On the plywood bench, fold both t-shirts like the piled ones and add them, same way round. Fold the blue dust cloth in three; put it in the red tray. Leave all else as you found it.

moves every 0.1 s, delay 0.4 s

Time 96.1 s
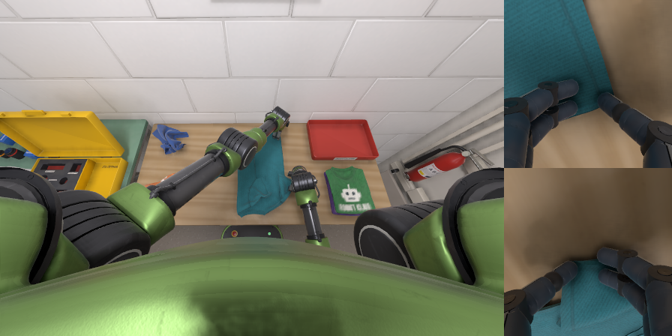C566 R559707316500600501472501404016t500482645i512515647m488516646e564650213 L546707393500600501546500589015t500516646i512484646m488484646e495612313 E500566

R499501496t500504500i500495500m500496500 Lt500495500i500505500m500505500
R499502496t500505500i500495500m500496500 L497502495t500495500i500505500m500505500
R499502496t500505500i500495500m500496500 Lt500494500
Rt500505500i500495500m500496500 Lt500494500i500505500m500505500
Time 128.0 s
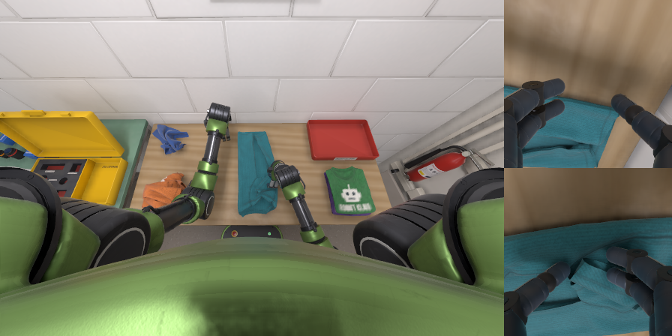C566 R531704322483599500495500400035t500474645i512526647m488526647e568653222 L473686381500600500484500599045t500532645i512469646m488470647e458649281 E500566

Rt500505500i500494500m500494500
Rt500505500i500494500m500494500
Rt500505500i500494500m500494500
Rt500505500i500494500m500494500
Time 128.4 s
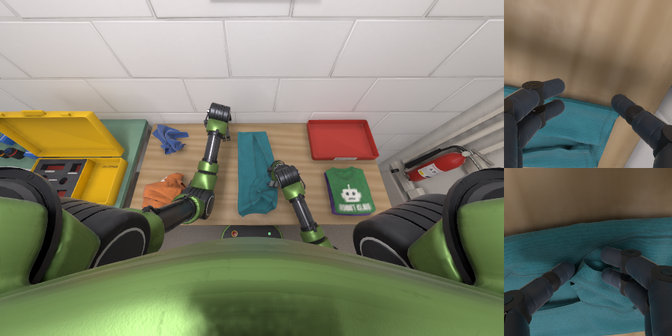C566 R531704322483599500495500400024t500479645i512520647m488520647e568653222 L473686381500600500484500599045t500532645i512469646m488470647e458649281 E500566

Rt500505500i500494500m500494500
Rt500505500i500494500m500494500
Rt500505500i500494499m500494499
Rt500505500i500494499m500493499
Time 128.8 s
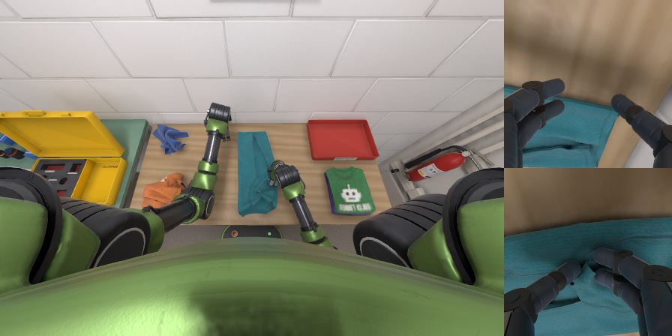C566 R531704322483599500495500400009t500486646i512512647m488512647e568653222 L473686381500600500484500599045t500532645i512469646m488470647e458649281 E500566

Rt500505500i500494500m500494500
Rt500505500i500495500m500495500
Rt500506499i500496500
Rt500505498i500497499m500495498
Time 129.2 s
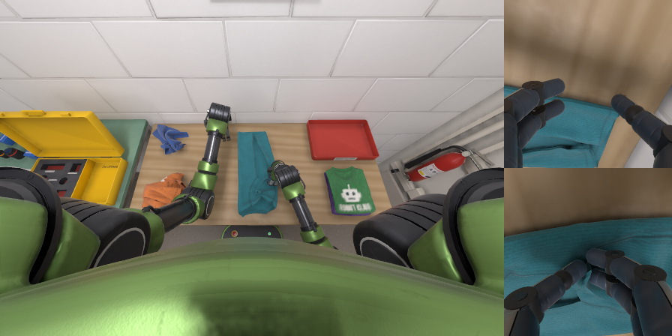C566 R531704322483599500495500400000t500491646i512506647m488506647e568653222 L473686381500600500484500599045t500532645i512469646m488470647e458649281 E500566

Rt500511494i500492496m500489495
Rt500516492i500488494m500485493
Rt500517491i500488494m500484492
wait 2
R498495500500500498500 L497500499500499500500
